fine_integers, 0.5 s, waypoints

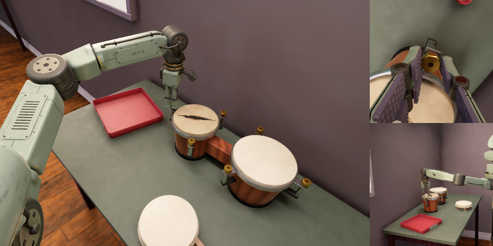R 800 -210 179, 0 -1 -100, 99 -17 0, 23. Base. Camera 122 -303 697, 74 4 -68, 12 -99 7
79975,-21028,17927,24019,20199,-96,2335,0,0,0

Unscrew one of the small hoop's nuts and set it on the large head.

80006,-21019,17965,26512,16790,-92,3835,-16,6,0
